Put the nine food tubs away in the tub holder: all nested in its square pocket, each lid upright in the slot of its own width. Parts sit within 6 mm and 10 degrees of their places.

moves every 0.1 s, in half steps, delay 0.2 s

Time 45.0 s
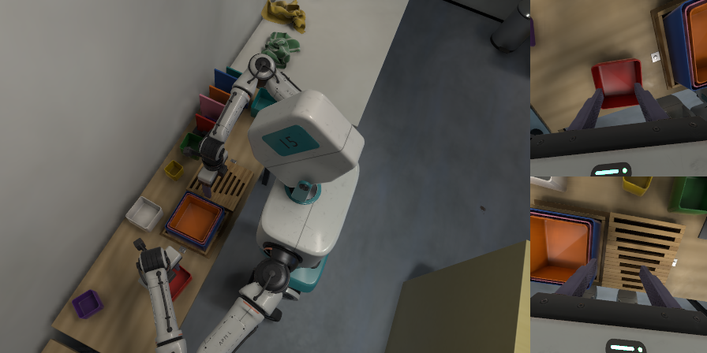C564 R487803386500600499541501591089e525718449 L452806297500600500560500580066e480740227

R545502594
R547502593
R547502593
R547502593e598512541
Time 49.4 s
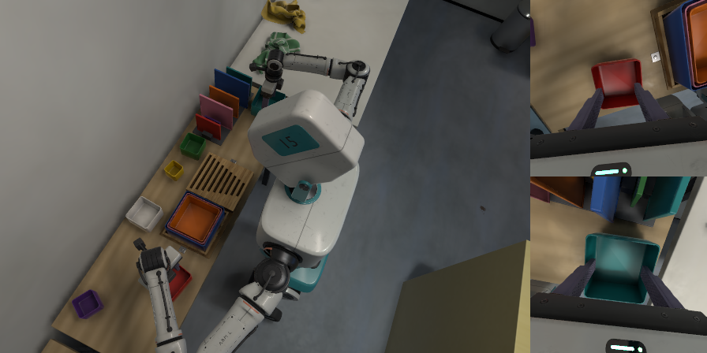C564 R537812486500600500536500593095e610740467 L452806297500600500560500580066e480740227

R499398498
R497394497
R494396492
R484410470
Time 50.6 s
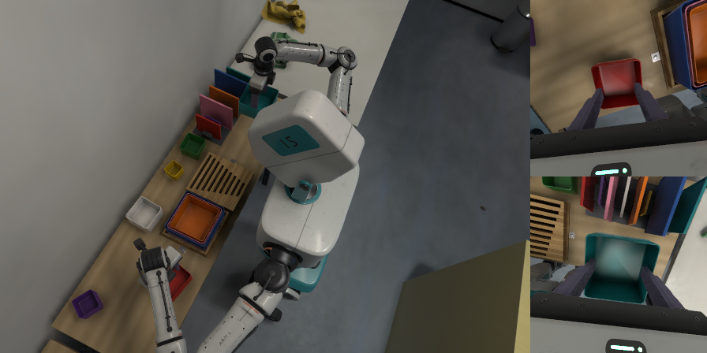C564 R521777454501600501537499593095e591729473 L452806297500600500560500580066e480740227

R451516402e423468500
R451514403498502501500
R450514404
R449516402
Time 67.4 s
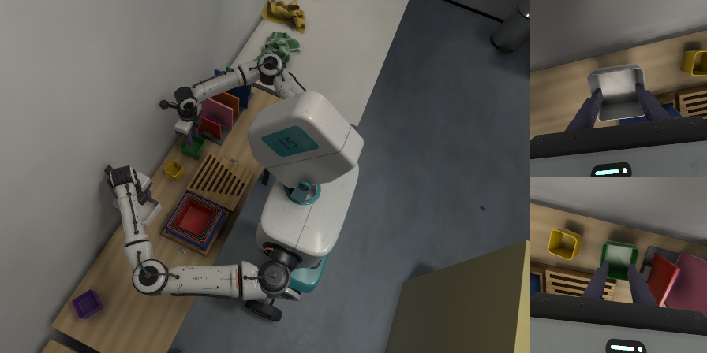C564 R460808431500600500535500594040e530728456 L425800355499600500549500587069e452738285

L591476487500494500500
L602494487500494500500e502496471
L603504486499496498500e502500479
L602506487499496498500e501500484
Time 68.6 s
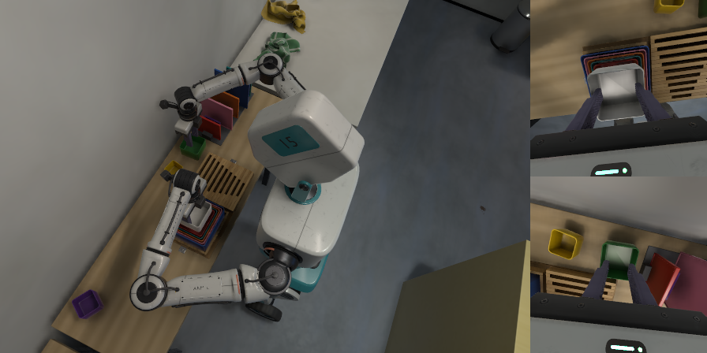C564 R460808431500600500535500594040e529728456 L469794349500600500542500591069e453736276

hold
hold
hold
hold
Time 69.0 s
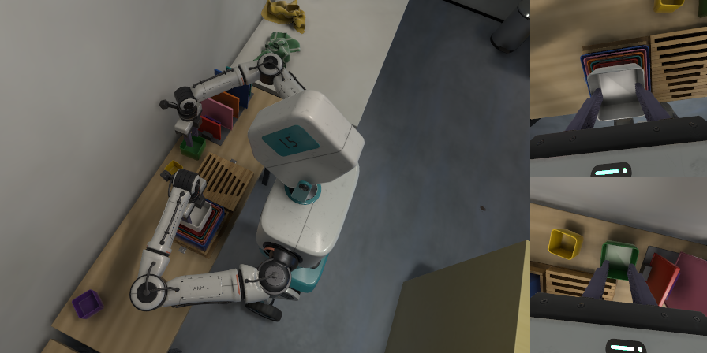C564 R460808431500600500535500594040e530728456 L470794349500600500542500591069e453736276

hold
hold
L500510500498500501500
L502522499
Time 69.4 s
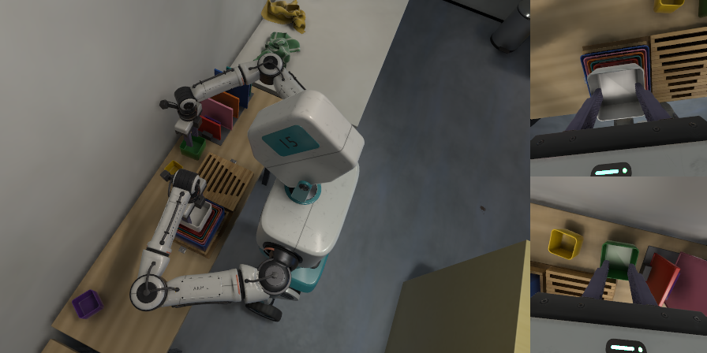C564 R460808431500600500535500594040e530728456 L469794349500600500542500591069e453736276

L502532499
L500540500
L500550500
L500556500
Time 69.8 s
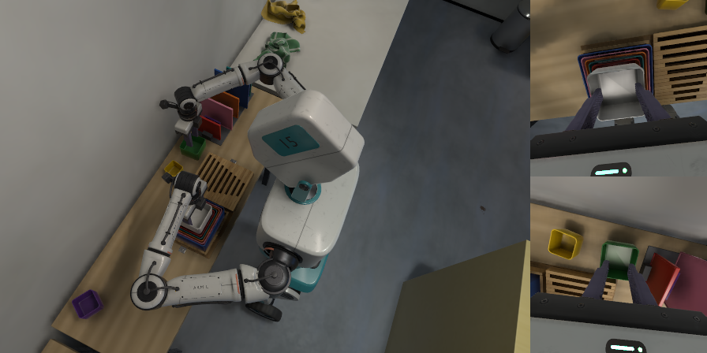C564 R460808431500600500535500594040e530728456 L470801349500600499542501591069e453739277

L500546500
L500534500
L500526500
L500520500500500500490
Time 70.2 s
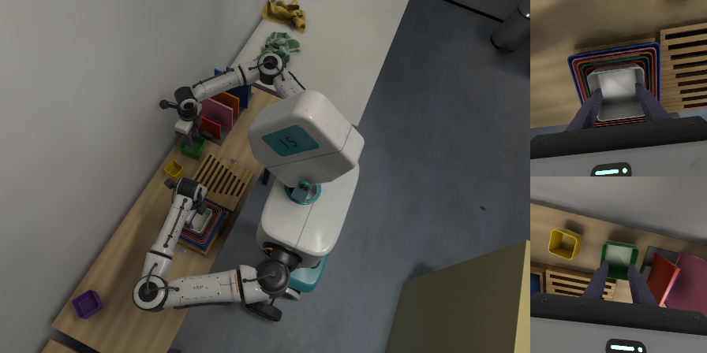C564 R460808431500600500535500594040e530728456 L470812349500600499542501591069e453745276

L500510500500500500490
L500502500500500500490
L500500500500500500491
hold
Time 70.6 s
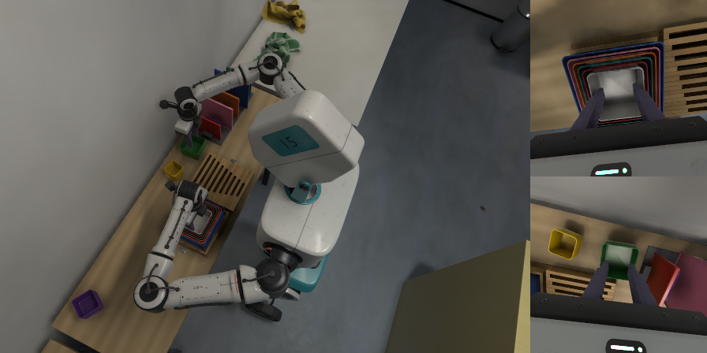C564 R460808431500600500535500594040e530728456 L470814349500600499542501591059e454746276

hold
hold
hold
R500514500500502500500 L500484500
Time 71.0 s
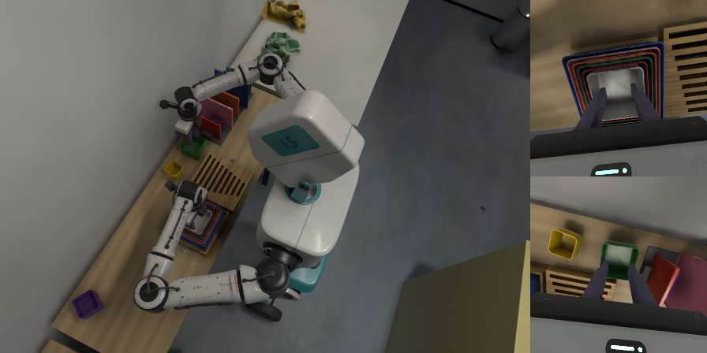C564 R460808431500600500535500594040e530728456 L470814349500600499542501591050e454746276

R500528500500504500500 L500468500e498480501
R500542500 L500452500e497472499
R500550500 L497444497e498470496
R500546500 L485456487501502502500e501474482
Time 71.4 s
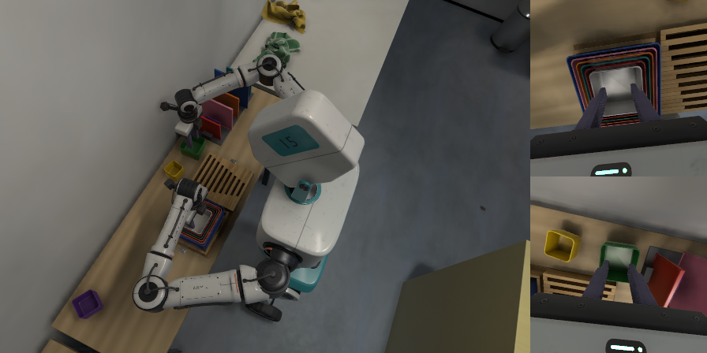C564 R460814431500600500537500593040e529731456 L470808349500600500542501591050e453743276

R498532501500500500524 L469476475502506504500
R500518500 L450492457503510503500
R499506498 L435500444504512505500
L426506435505514506500
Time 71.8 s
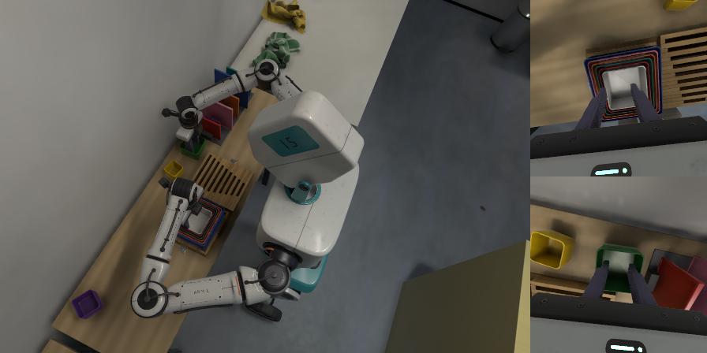C564 R460822431500600500537500593040e528735456 L463801343498600501546500589050e455739268

L421506433506514508500
L418506432506514508500
L418506432506514508500e537500428
L418506432506514508500e537494437
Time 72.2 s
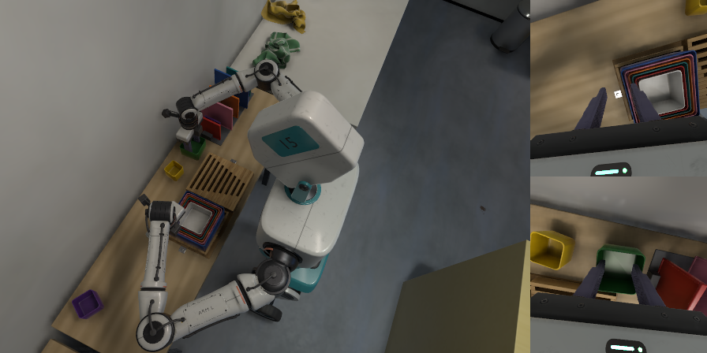C564 R460822431500600500537500593056e528735456 L446802328493600507555498583050e461741250

L418506432506516508500
L420504431506516508500
L420504431506514508500
L420506431507514510500
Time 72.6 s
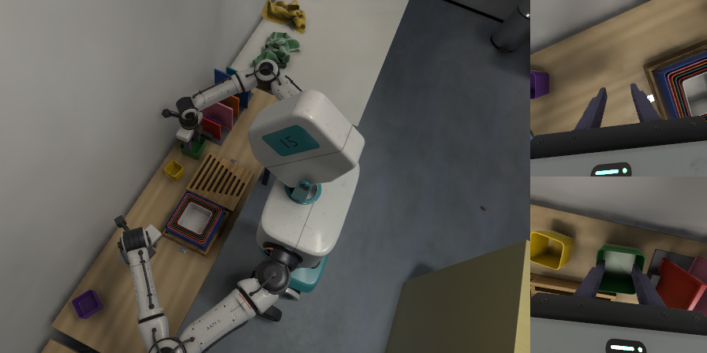C564 R460822431500600500537500593056e528735456 L428804313489599513565497576050e470740237

L420506431507516510500
L418504432506516508500
L418504432504514509500
L421506433504514509500
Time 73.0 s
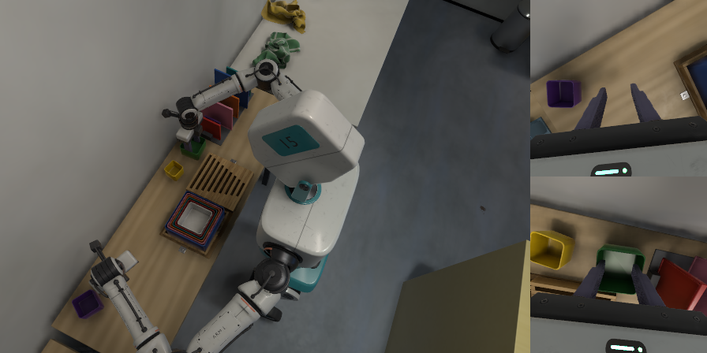C564 R460822431500600500537500593056e528735456 L410805297485597520573497568050e474741232

L424506434506514508500
L430508442506514508500
L440512450503512507476e487500515
L458514466502508505500
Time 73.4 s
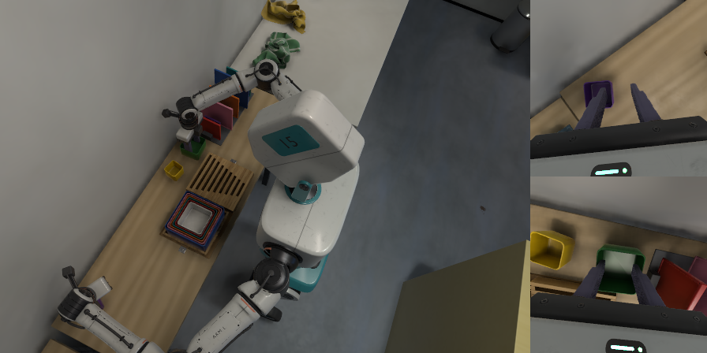C564 R460822431500600500537500593056e528735456 L393806283482595526580498559050e473743234

L476514480
L489512490499500503500
hold
hold
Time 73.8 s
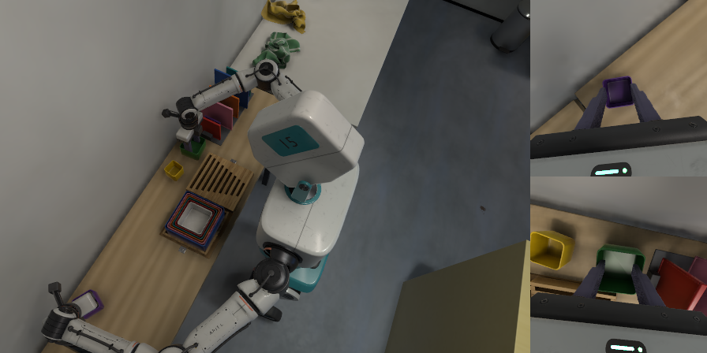C564 R460822431500600500537500593056e528735456 L386809277481594528583500556034e471743236

hold
hold
hold
hold
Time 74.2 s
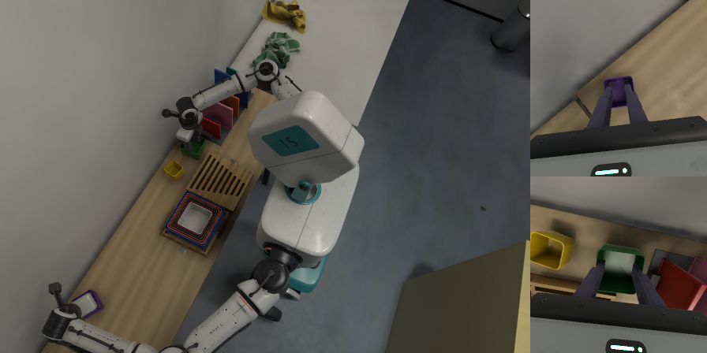C564 R460822431500600500537500593056e528735456 L386809277481594528582500557026e471743236

R500486500
R500470500
R500450500
R501434497
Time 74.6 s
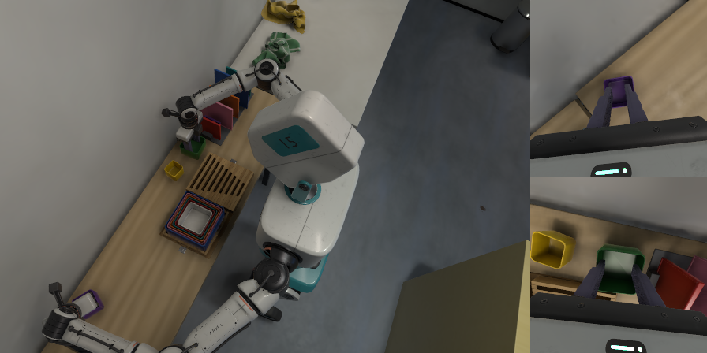C564 R460819431500600500537500593056e528733456 L386809277481594528582500557026e471743236

R501422484e505456498
R504418465
R506432440500502500500
R510454421
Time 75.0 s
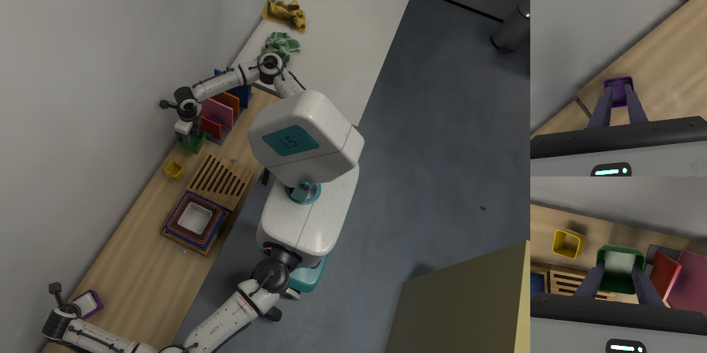C564 R460802427500600500537500593056e529725456 L386809277481594528582500557026e471743236

R510476407
R510490401499502498500e469484466
R511498398e464486459
R512500400500502500500e466490459
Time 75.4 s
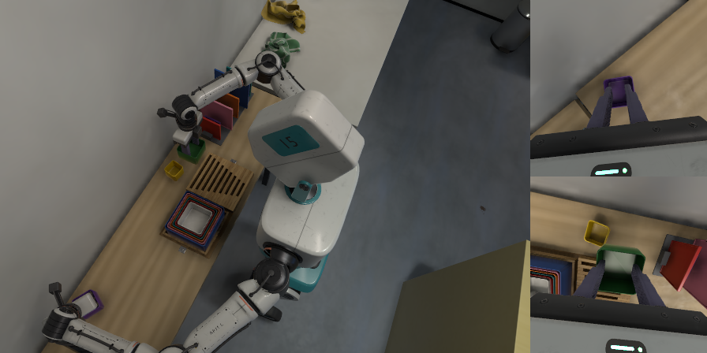C564 R463796407500600500538500592056e524720450 L386809277481594528582500557026e471743236

R512498400e463492453
R511498398498502501500e464492450
R511498398
R512500400500502500500
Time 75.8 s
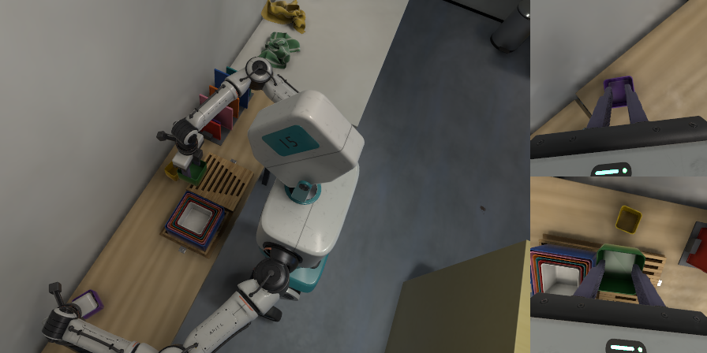C564 R465796385500600500540500592056e516718439 L386809277481594528582500557026e471743236

R510500401499502498500
R511498403497502499500
R509498414498502501500e477494440
R509500428e483490444
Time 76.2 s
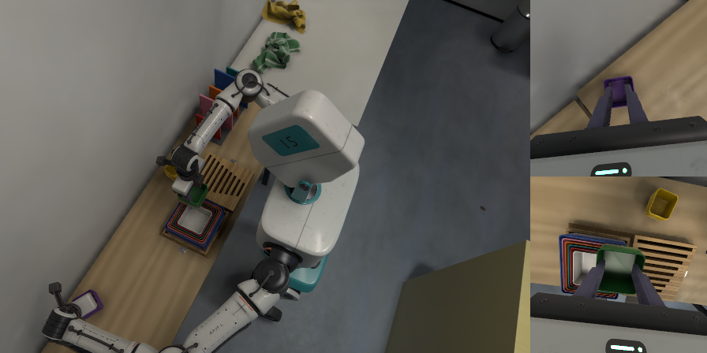C564 R468795362501600500541499591056e508718425 L386809277481594528582500557026e471743236

R506500447e488498459
R504500465
R501500484
R500500496500502500500
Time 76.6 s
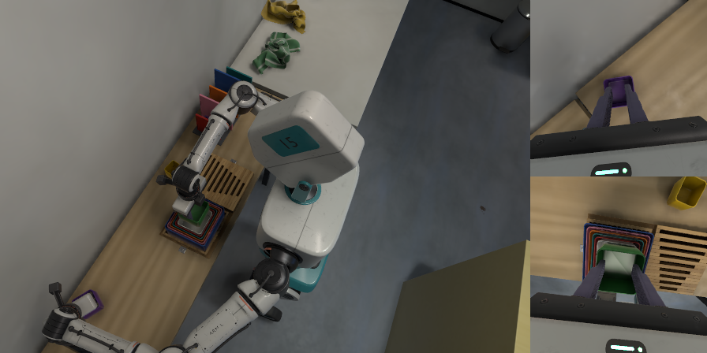C564 R470795350500600500542500591056e505717415 L386809277481594528582500557026e471743236

hold
hold
hold
hold
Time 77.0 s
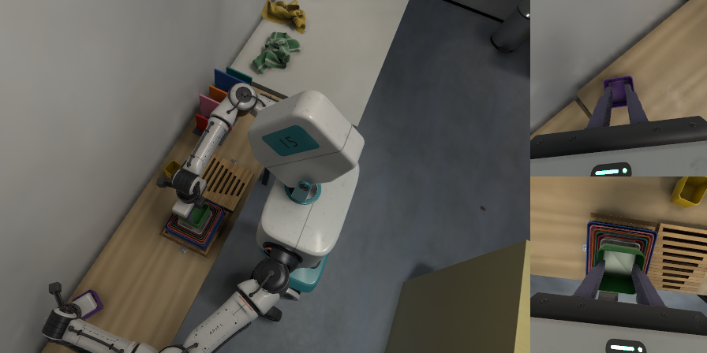C564 R470795349501600500542500591056e505717414 L386809277481594528582500557026e471743236

hold
hold
hold
hold
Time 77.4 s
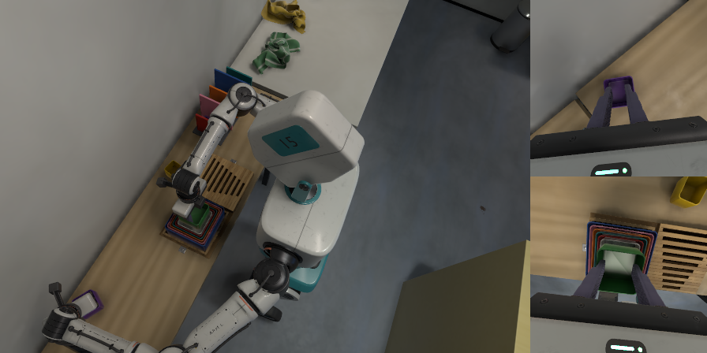C564 R470795349500600500542500591056e505717414 L386809277481594528582500557026e471743236

hold
R500508500
R500520500498498501500
R500532500
